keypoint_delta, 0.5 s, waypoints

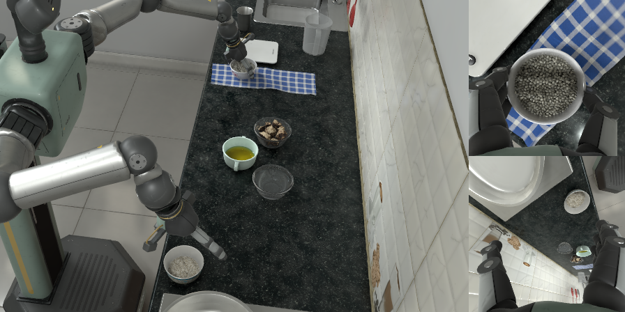R -34 1005 762, 30 93 20, -79 12 61, 126, tips 0 -85 139, 23 83 142, 0 83 141, -23 83 141. L 117 1307 1874, 32 93 20, 55 -1 -83, 96, tips 0 58 145, 23 -53 146, 0 -56 146, -23 -51 147. Camera 1345, 4 69 72, 100 -6 0

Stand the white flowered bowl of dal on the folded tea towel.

R500500500t500500500i500500500m500499500r500500500 L500500500503500496498501504t500502500i500498500m500498500r500497500
